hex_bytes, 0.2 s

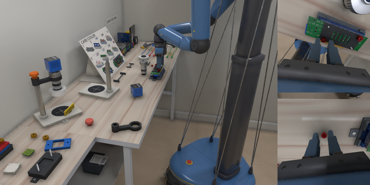R 156 621 1701, 1 100 0, -8 0 -100, 24. L 118 558 1480, 0 100 0, 12 0 99, 20. Base. Camera 646, -1 45 89, 100 2 0

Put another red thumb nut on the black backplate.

7FD7FF858800800800BE380380277F800800800C87800800800
